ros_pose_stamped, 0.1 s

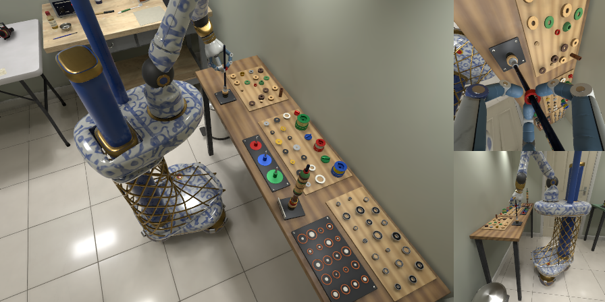R 408 64 949, 19 -41 -89, 38 -81 45, 25, tips 0 -20 131, 18 9 132, -19 9 132. Base. Camera -251 -774 1760, 37 46 -81, 77 -63 -1
pose: {position: {x: 0.4079, y: 0.0640, z: 0.9495}, orientation: {x: 0.949, y: 0.214, z: 0.047, w: 0.228}}
gripper: {position: 0.0246}
thumb: {thumb_x: 0.0000, thumb_y: -0.0198, thumb_z: 0.1308}
index: {index_x: 0.0184, index_y: 0.0087, index_z: 0.1317}
middle: {middle_x: -0.0188, middle_y: 0.0089, middle_z: 0.1317}
base: {forward: 0.0000, left: 0.0000, turn_left: 0.000}

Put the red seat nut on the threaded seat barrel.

pose: {position: {x: 0.4085, y: 0.0620, z: 0.9092}, orientation: {x: 0.950, y: 0.214, z: 0.048, w: 0.222}}
gripper: {position: 0.0094}
thumb: {thumb_x: 0.0000, thumb_y: -0.0194, thumb_z: 0.1308}
index: {index_x: 0.0142, index_y: 0.0082, index_z: 0.1301}
middle: {middle_x: -0.0148, middle_y: 0.0083, middle_z: 0.1299}
